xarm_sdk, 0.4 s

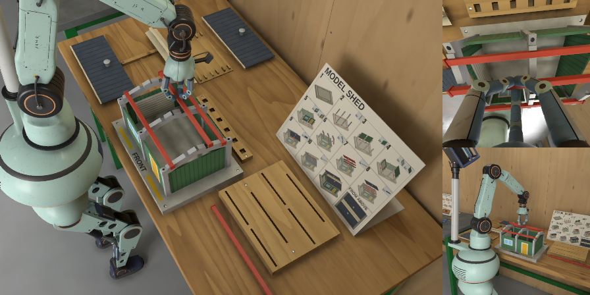R 328 -144 190, -11 -3 -99, -56 -82 9, 6, tips 0 -11 144, 6 -1 145, -15 7 146. Base. Camera -35 -1023 1218, 30 51 -81, 87 -50 0
arm.set_servo_cartesian([328.4, -144.0, 190.1, 174.9, 4.0, -34.6])
arm.set_gripper_position(39)
arm.move_thumb(0.0, -10.8, 143.7)
arm.move_index(6.2, -1.4, 144.9)
arm.move_middle(-14.8, 7.5, 146.1)
base.move(0.0, 0.0, 0.0)

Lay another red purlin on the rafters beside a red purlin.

arm.set_servo_cartesian([329.4, -145.4, 179.5, 174.3, 3.4, -35.4])
arm.set_gripper_position(0)
arm.move_thumb(0.0, -1.1, 138.4)
arm.move_index(-13.8, -5.4, 131.9)
arm.move_middle(4.5, -5.1, 134.0)
base.move(-0.1, -0.1, 0.0)
